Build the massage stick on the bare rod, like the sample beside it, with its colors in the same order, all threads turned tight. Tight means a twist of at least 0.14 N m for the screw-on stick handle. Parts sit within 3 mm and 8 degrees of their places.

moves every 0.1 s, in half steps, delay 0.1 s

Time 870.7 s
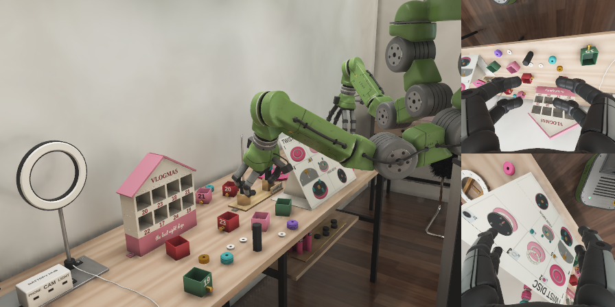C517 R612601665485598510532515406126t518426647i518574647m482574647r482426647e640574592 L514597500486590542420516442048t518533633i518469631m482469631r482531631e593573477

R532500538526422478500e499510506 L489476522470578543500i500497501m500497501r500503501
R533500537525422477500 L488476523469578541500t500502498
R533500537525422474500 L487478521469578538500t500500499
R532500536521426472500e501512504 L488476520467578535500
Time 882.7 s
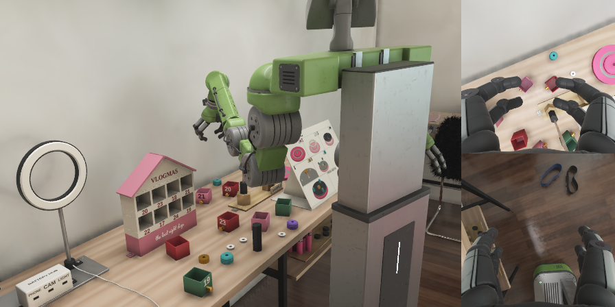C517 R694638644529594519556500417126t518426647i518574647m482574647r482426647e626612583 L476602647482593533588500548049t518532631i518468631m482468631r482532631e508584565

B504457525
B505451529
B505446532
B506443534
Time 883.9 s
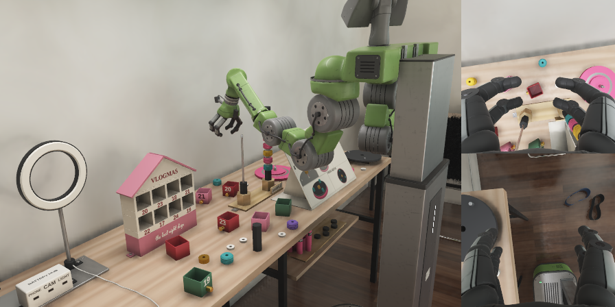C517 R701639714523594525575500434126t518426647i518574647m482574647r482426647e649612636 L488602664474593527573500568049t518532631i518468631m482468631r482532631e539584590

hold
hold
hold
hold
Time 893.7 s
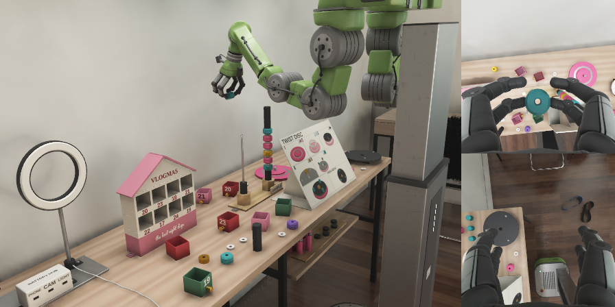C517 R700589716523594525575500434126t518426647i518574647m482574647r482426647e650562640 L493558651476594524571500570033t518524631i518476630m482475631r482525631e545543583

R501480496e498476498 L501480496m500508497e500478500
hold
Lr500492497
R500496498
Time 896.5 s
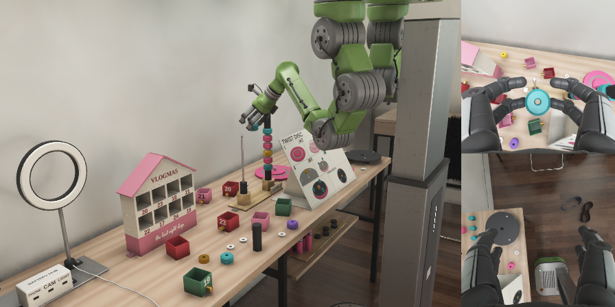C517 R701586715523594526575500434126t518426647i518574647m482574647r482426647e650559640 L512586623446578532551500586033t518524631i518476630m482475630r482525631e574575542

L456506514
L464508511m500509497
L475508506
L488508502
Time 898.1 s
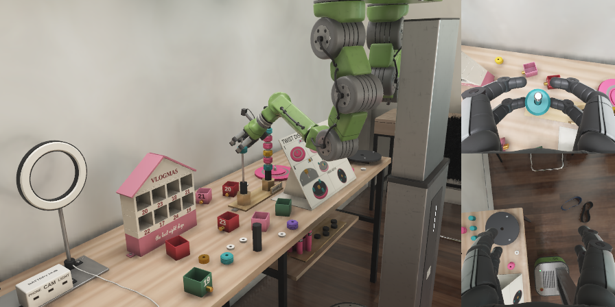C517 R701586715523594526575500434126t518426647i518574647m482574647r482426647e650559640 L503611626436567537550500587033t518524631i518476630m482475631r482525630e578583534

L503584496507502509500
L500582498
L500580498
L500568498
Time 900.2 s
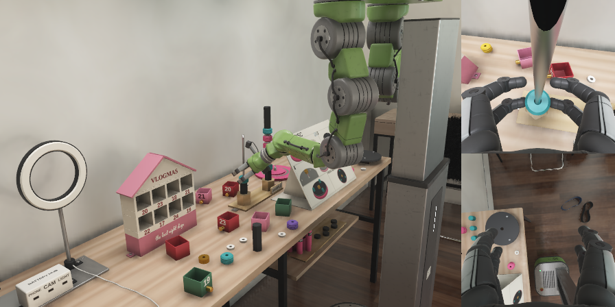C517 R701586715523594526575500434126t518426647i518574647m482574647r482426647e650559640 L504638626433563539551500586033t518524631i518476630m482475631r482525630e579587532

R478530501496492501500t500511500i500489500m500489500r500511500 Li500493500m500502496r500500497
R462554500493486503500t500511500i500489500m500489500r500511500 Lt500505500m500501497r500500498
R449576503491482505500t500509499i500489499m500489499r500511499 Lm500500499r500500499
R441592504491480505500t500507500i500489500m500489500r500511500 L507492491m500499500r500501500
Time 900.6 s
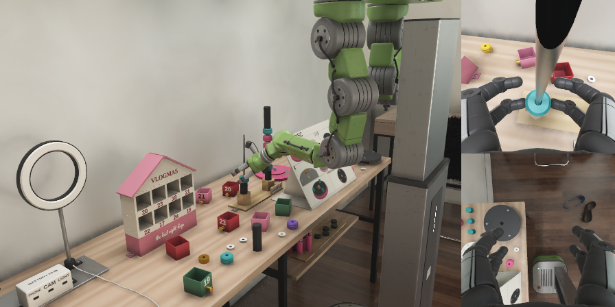C517 R693597716519596523581498441106t518439647i518561647m482561647r482439647e647563638 L504638626433563540551500586046t518531631i518469630m482474628r482527629e579587532

R437600505491480505500t500505500i500489500m500489500r500511500 L523482479500498498500m500498500r500501500
R435602505493480507500t500506500i500488500m500488500r500512500 L540480461499494494500m500497501r500502500
R433602504493480507500t500507500i500489498m500489498r500511498 L553486443499488490500m500496502r500503501
R429598502493482505500t500508500i500488493m500489493r500511493 L556504423499478482500r500503502
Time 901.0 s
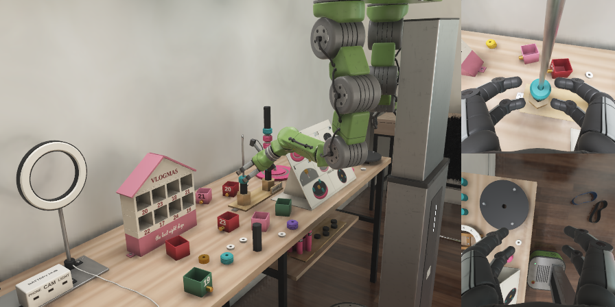C517 R681617718512597519588498452087t518446647i518548647m482548647r482452647e644568636 L510635620434565537548499588046t518531631i518469630m482472629r482528629e580586527

R425598503493482505500t500508500i500488487m500488487r500512487 L552524408498466473500
R427596503495484505500t500509497i500489486m500489486r500511486 L539534411497458467500m500499501
R433594502495486505500t500509493i500496493m500496493r500504493 L521536424493454465500
R449588503497490504500t500509490i500497496m500497496r500503496 L500522445491452462500
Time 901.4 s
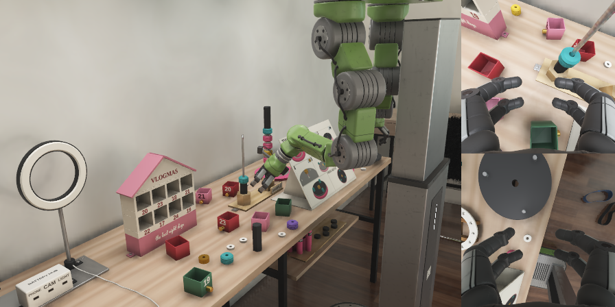C517 R663640718506599514594499465058t518458644i518532632m482532632r482468632e641575635 L520641600443580517520493598046t518531631i518469630m482470631r482531631e584582518

R467576501500494502500t500510487 L479504465493450463500
R484558502t500509496i500496498m500495498r500505498 L459486474493448465500
R494538499502498500500t500509501i500486494m500485494r500515494 L441472475495448467500
R498520498t500497503i500501500m500501500r500499500 L427466457496448469500
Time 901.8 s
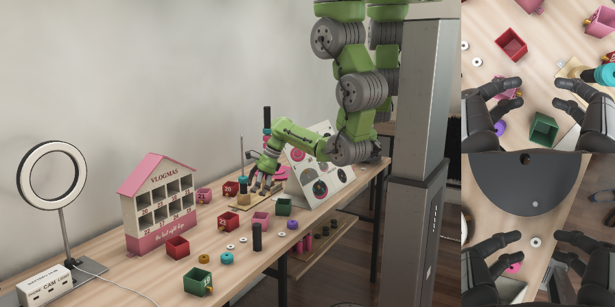C517 R659653719505599514595500467044t518469634i518529630m482529630r482471630e640578636 L515640593461592498486496599046t518531631i518469630m482469631r482531631e582583527

Rt500499495i500504501 L419466432500446472500
L418474407503448478500
R500496498m500503501r500497501 L425484390504454484500
L433492379505458491500
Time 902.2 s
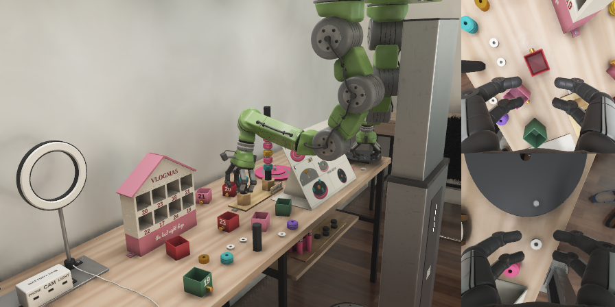C517 R658655719505599514595500468045t518469631i518530630m482531631r482469631e640578636 L498635575483598489448501585046t518531631i518469630m482469631r482531631e573582541

L437496376505460493500
L443500379505462495500
L448502383505466495500
L455502394503472496500
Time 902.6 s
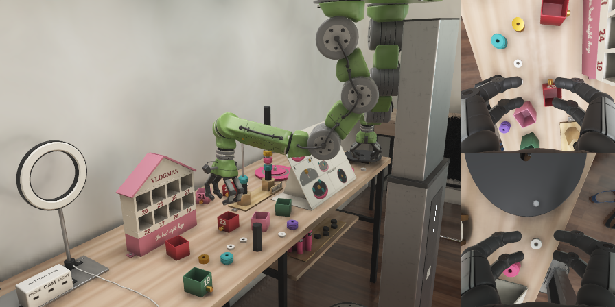C517 R659655719505599514595500468045t518469630i518530630m482531631r482469631e640578636 L487634553490599490429500570046t518531631i518469630m482469631r482531631e569581541

L463502410502476498500
L475502434502484498500
L484502455500490500500
L492500473498494500500
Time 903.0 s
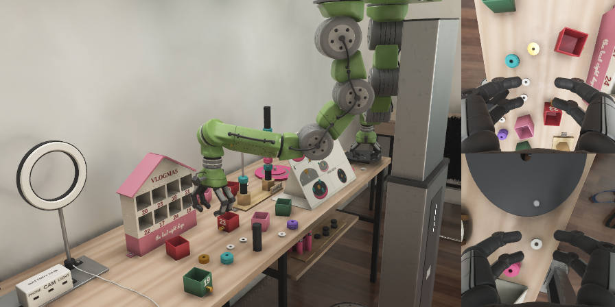C517 R658655719505599514595500468045t518469630i518531630m482531631r482469631e640578636 L480635536494600492419500558046t518531631i518469630m482469631r482531631e560581540

hold
hold
L502500500500500502500
hold
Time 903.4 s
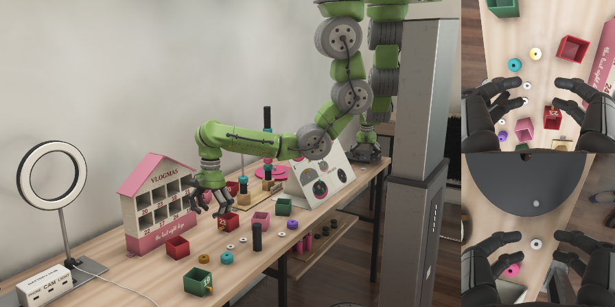C517 R658655719505599514595500468045t518469630i518531630m482531631r482469631e640578636 L480635535494599491418500557046t518531631i518469630m482469631r482531631e560581540

hold
R496514497t500505500i500495500m500495500r500505500 L500498498
R492528497500500502500
R493540495t500502500i500499500m500499500r500501500
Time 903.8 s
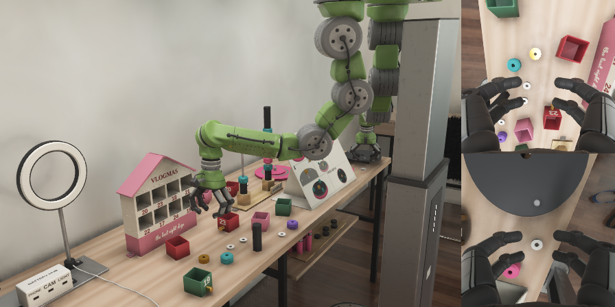C517 R657658719505599514595500468038t518473631i518527630m482528631r482472631e640579636 L480635535494599491418500557046t518531631i518469630m482469631r482531631e560581540

R498544498t500506498i500493497m500492497r500508497
R498540498t500501500i500499500m500498500r500502500
R500528498t500502499i500494499m500494498r500506498
R500518498t500498501i500502502m500502501r500498501
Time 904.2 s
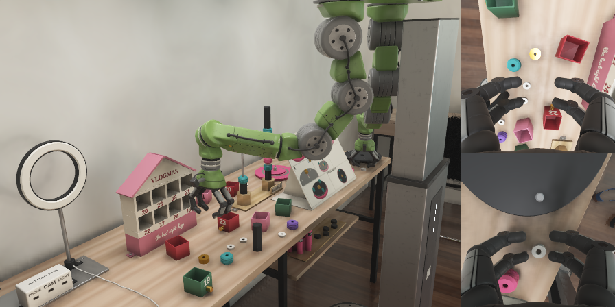C517 R657666719504599514595500468032t518476630i518524629m482524630r482476630e640580638 L480635535494599491418500557046t518531631i518469630m482469631r482531631e560581540

R502510498
R502504498t500499501
hold
hold
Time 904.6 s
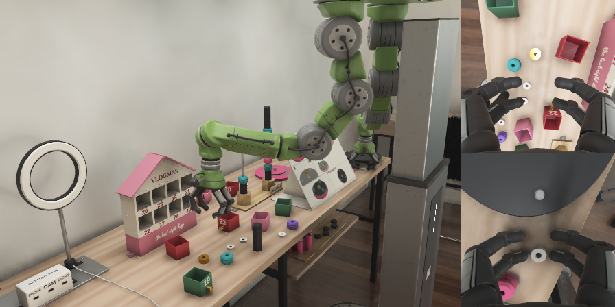C517 R657668719504599514595500468035t518474631i518526631m482525630r482475630e640581638 L480635535494599491418500557046t518531631i518469630m482469631r482531631e560581540

R500502498
hold
R500502498
hold
Rm500500501
Rr500499501
Rt500504500i500497500m500498501r500502501
Rt500506500i500495500m500496501r500504501
Ri500495500m500495501r500505501
Ri500495500m500495500r500505500
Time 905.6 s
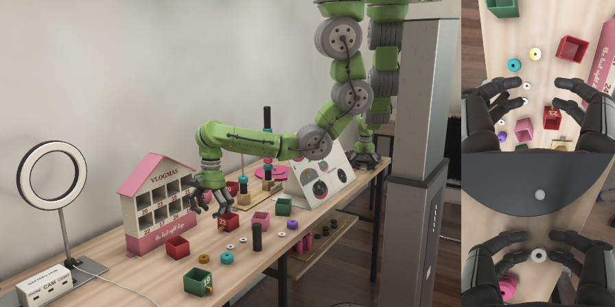C517 R657668719504599514595500468027t518479631i518522631m482523630r482477631e640581638 L480635534494599491418500557046t518531631i518469630m482469631r482531631e560581540

Rt500502500i500496500m500495500r500505500
Rr500503500
R502502498t500498500m500499500r500501500
Rt500499499i500496498m500496498r500504498
Rt500502498i500494497m500493497r500507497
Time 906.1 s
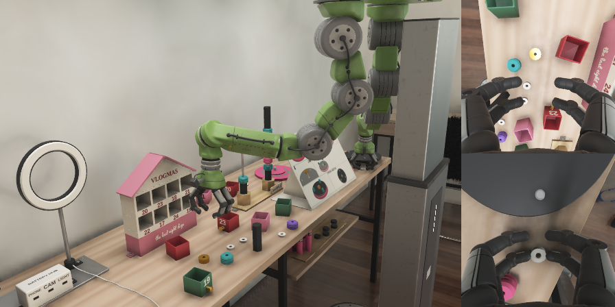C517 R657668719504599514595500468021t518480630i518517630m482519630r482480630e641581638 L480635535494599491418500557046t518531631i518469630m482469631r482531631e560581540

Ri500493496m500492496r500509496
Rt500503498m500493497r500508497
R502492498i500498499
R500480498
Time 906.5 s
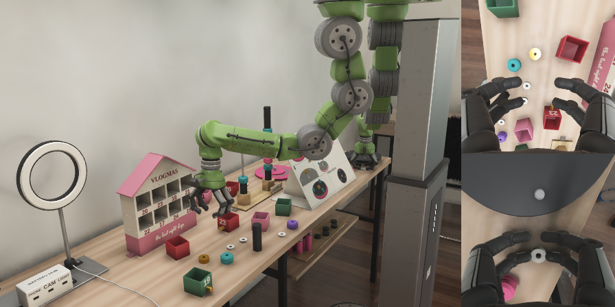C517 R657668718504599514595500468011t518483628i518511627m482519629r482482630e640581638 L480635535494599491418500557046t518531631i518469630m482469631r482531631e560581540

R498464502
R491452507500496500500t500499503i500507504m500499502r500501501
R473434518498492500500
R455422530498486500500m500498501
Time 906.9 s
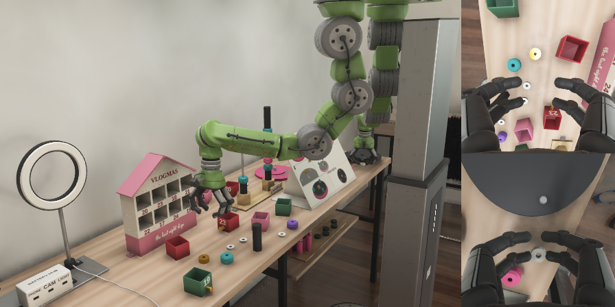C517 R654658720504599514596500471017t518483630i518515630m482520632r482481631e640579637 L480635535494599491418500557046t518531631i518469630m482469631r482531631e560581540

R433416541498482500500i500502501r500503500
R417416542496478501500m500497499
R407418539496474501500m500496499
R402418532498474502500
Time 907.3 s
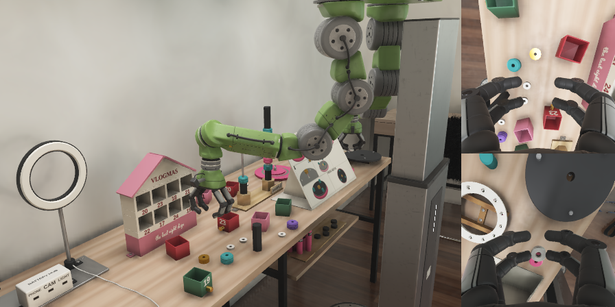C517 R640642728503599513599499484019t518483631i518517631m482519632r482481632e637575642 L480635535494599491418500557046t518531631i518469630m482469631r482531631e560581540

R398422522498474502500m500496498r500504498
R397422513498474502500m500496498e469464530
R397422501498476502500e468462524 Le498502500
R396420493498478502500m500496498r500505498
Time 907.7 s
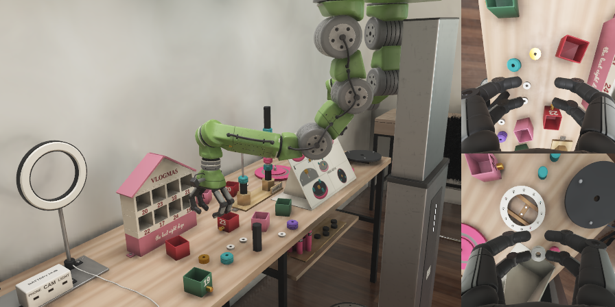C517 R615623733500599512600499505019t518483631i518517631m482519632r482481632e630566650 L480635535494599491418500557046t518531631i518469630m482469631r482531631e560580540

R398422479498478502500
R399420471500478502500m500495498
R403422462498480502500m500495497r500505497
R404422454498482502500
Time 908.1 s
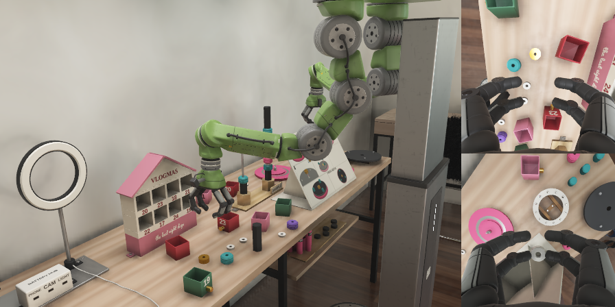C517 R593607727498599511598500521019t518483631i518517631m482518631r482481631e623560650 L480635535494599491418500557046t518531631i518469630m482469631r482531631e560581540

R407424448500482502500r500506497
R409428442500482500500
R410428438498484500500r500506497
R412430435498484502500m500495498
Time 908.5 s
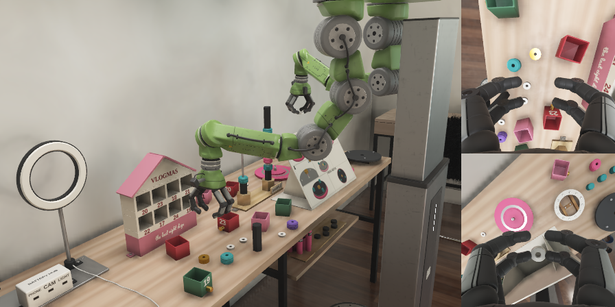C517 R575593717497599511595499532019t518483631i518517631m482518631r482481631e618555648 L480635535494599491418500557046t518531631i518469630m482469631r482531631e560581540

R415432429500484502500m500494498
R416434425500484500500r500506497
R416436421500482500500m500494497
R419440417500482502500
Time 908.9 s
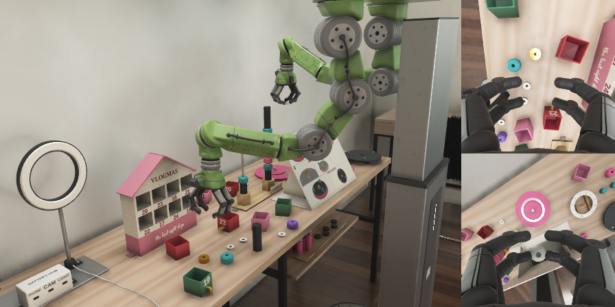C517 R556578702496599511590499543019t518483631i518517631m482519631r482482630e610547645 L480635535494599491418500557046t518531631i518469630m482469631r482531631e560581540

R422444412500482502500r500506498
R424450408498482500500e459470478
R427456403498480500500m500493497r500507497e459474474
R428462397500478502500r500507497e464474469 Le498498500
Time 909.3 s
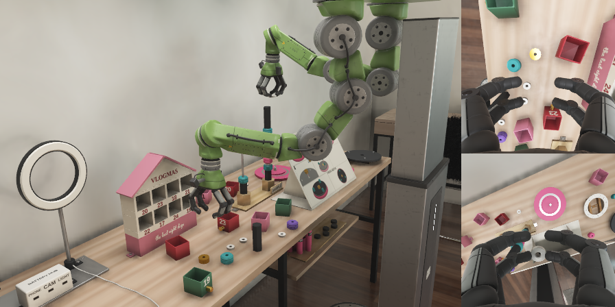C517 R537566680494599510582499557019t518483631i518517631m482518631r482482631e600537638 L480635534494599491418500557046t518531631i518469630m482469631r482531631e560581540

R435476392500476502500
R442488386500474502500
R452506384500472502500
R459522381500470502500r500508497
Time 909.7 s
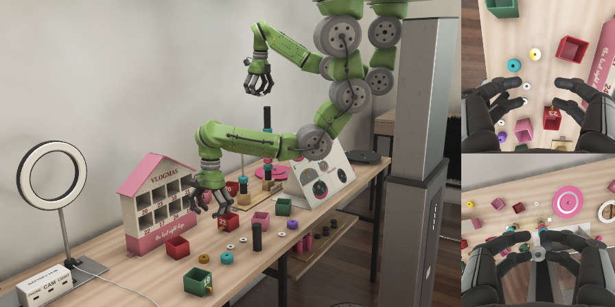C517 R524563659492599510572499569019t518483631i518517631m482518631r482482631e596535632 L479635534494599491418500557046t518531631i518469630m482469631r482531631e560581540

R469542382499470504500
R478556388499470504500
R486568399500472502500
R490572414500474502500m500492497
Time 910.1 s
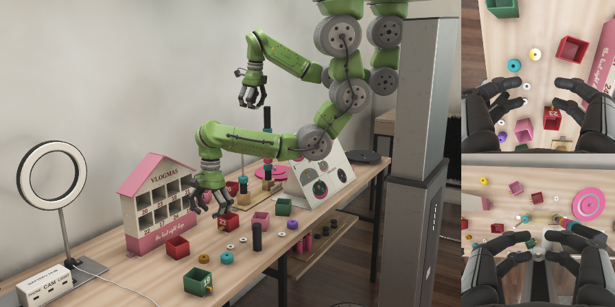C517 R517573634489599508555499584019t518483631i518517631m482518631r482482631e594542622 L479635534494599491418500557046t518531631i518469630m482469631r482531631e560581540

R491570434499480504500
R491560454499486504500
R491542477498492502500
R493526491498496502500
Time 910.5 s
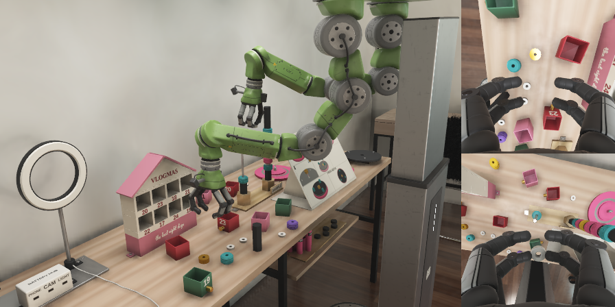C517 R515587621487599507543499590019t518483631i518517631m482518631r482482631e595553617 L479635534494599491418500557046t518531631i518469630m482469631r482531631e560581540

R496512497500498502500
hold
hold
hold
Rr500508496
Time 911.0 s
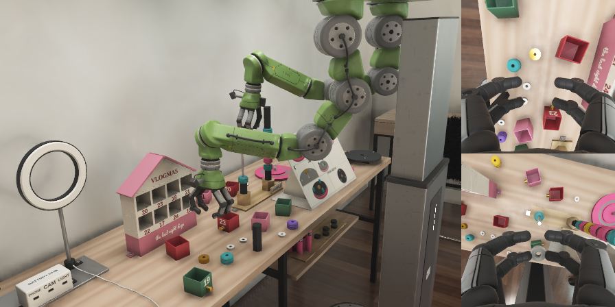C517 R513590620486599506542500591019t518483631i518517631m482518631r482482631e595555617 L479635534494599491418500557046t518531631i518469630m482469631r482531631e560581540

Rm500491497
R504498503
R505498505
Rr500509496
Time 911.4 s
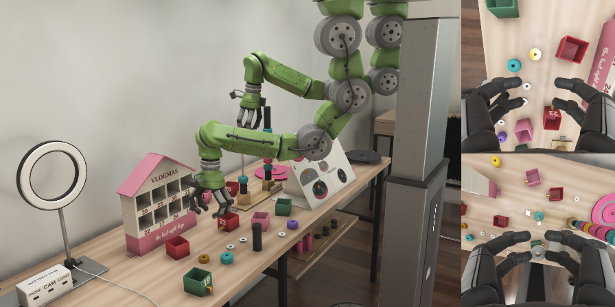C517 R514590620486599506542500591019t518483631i518517631m482518631r482482631e595555617 L479635534494599491418500557046t518531631i518469630m482469631r482531631e560581540

Rm500492496
hold
Rm500492495
R495496503
R480492511
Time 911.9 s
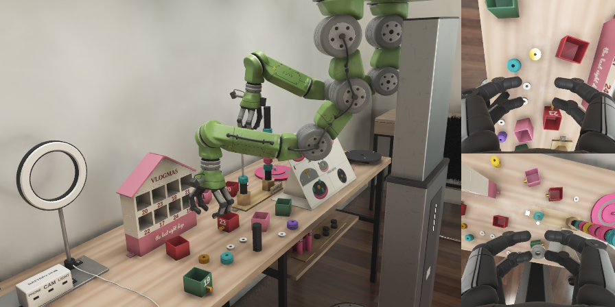C517 R514590621486599506542500591019t518483631i518517631m482518631r482482631e594555617 L479635534494599491418500557046t518531631i518469630m482469631r482531631e560581540

R467494517
R463500521
R467504517
R476508513
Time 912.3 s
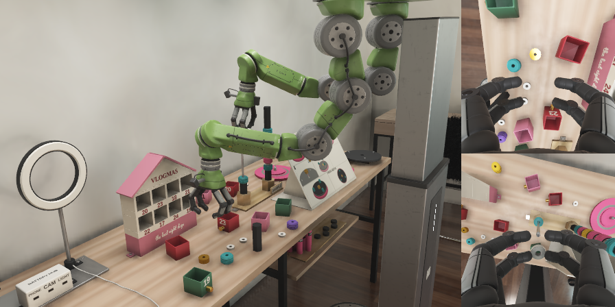C517 R506589624487599506542500591019t518483631i518517631m482518631r482482631e587552618 L479635534494599491418500557046t518531631i518469630m482469631r482531631e560581540

R487508508m500492495
R497508506
R502510502
R504512501
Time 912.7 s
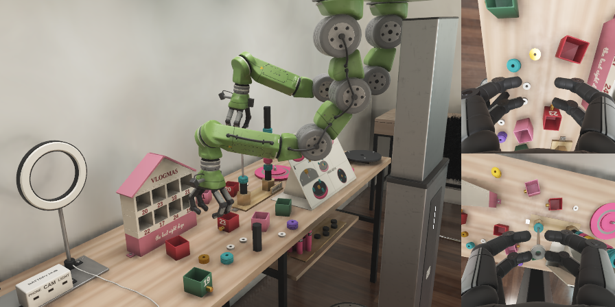C517 R503591626486599506542500591019t518483631i518517631m482518630r482482631e586553619 L479635534494599491418500557046t518531631i518469630m482469631r482531631e560581540

R502512500
R502512500
R502510500
R504504499
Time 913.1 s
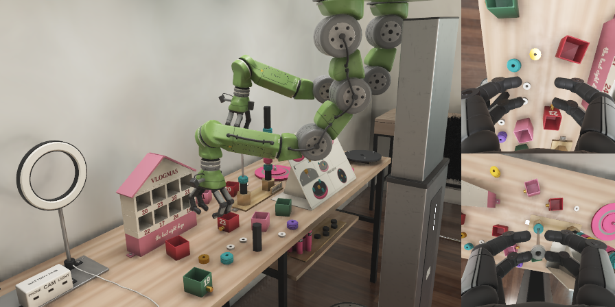C517 R503594626486599506542500591019t518483631i518517631m482518630r482482631e586554619 L479635534494599491418500557046t518531631i518469630m482469631r482531631e560581540

hold
hold
Rm500492496
R504506501
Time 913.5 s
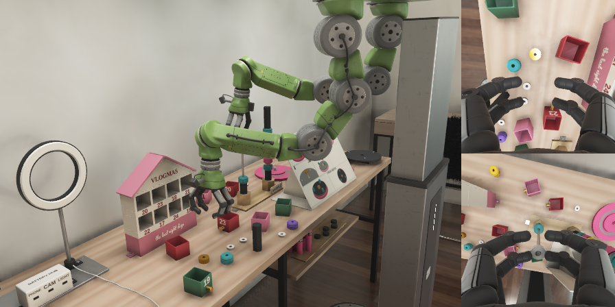C517 R503595626486599506542500591019t518483631i518517631m482518630r482482631e586554619 L480635534494599491418500557046t518531631i518469630m482469631r482531631e560581540

R504518501
R504524501503500507500
R504526501508500515500
R506526499511500524500
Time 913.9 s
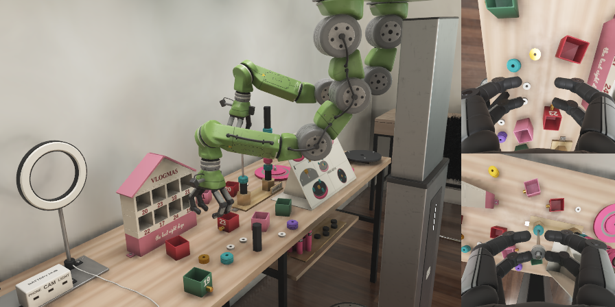C517 R503599626483598508542500591019t518483631i518517631m482518630r482482631e588556619 L479635534494599491418500557046t518531631i518469630m482469631r482531631e560581540

R506524499512500528500
R508524497514500530500
R508524499515500533500
R506524499515500533500
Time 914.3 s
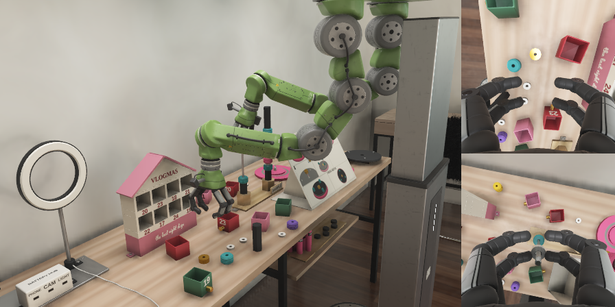C517 R503604626464592517542500591019t518483631i518517631m482518630r482482631e599567617 L480635534494599491418500557046t518531631i518469630m482469631r482531631e560581540

R506524499515500533500
R508524499513500532500
R508526497513500532500
R508530497515500533500
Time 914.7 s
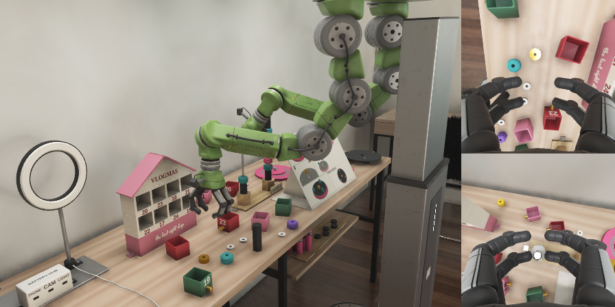C517 R504609626443578526542500591019t518483631i518517631m482518630r482482631e613576615 L479635534494599491418500557046t518531631i518469630m482469631r482531631e560581540

R508538497516500531500m500492497
R506552499511500524500
R504570501504500513500
R502574500
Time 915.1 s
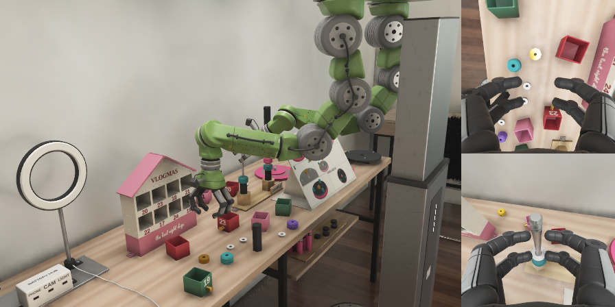C517 R504620625430563533542500591019t518483631i518517631m482518631r482483631e625582615 L480635534494599491418500557046t518531631i518469630m482469631r482531631e560581540

R502562500
R504544501m500492496
R504528501
R504516499
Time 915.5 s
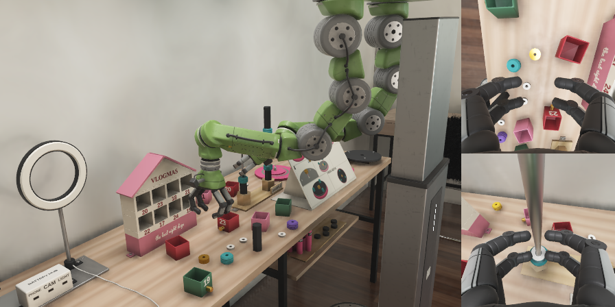C517 R504630625430563533542500591019t518483631i518517631m482518631r482483631e624584615 L479635534494599491418500557046t518531631i518469630m482469631r482531631e560581540

Rr500508497
hold
hold
hold
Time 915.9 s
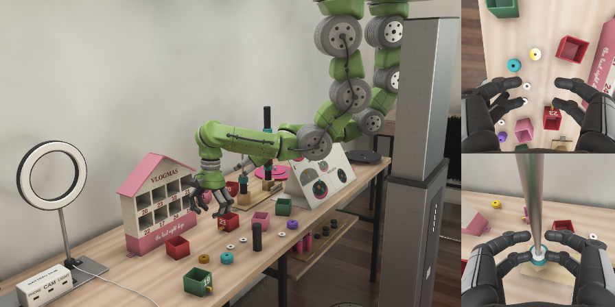C517 R504632625430563533542500591019t518483631i518517631m482518631r482483631e624584615 L479635534494599491418500557046t518531631i518469630m482469631r482531631e560581540

Rt500495500i500506500m500498497r500502497
Rt500489500i500511500m500505497r500495497
Rt500486502i500514501m500511498r500488498
Rt500490501m500513500r500486500
Ri500506500m500510502r500489502
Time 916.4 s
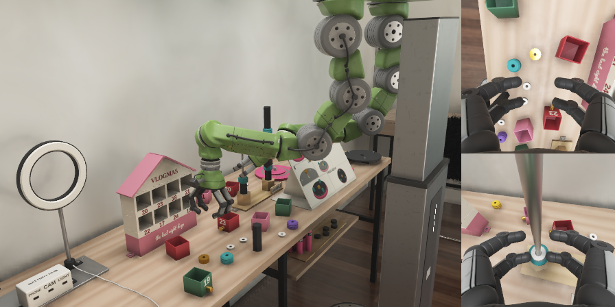C517 R504632625430563533542500591042t518470632i518529631m482524628r482476629e624584615 L479635534494599491418500557046t518531631i518469630m482469631r482531631e560581540

Rm500506503
Rt500500499m500503502r500497502
Rr500499501
R508488497
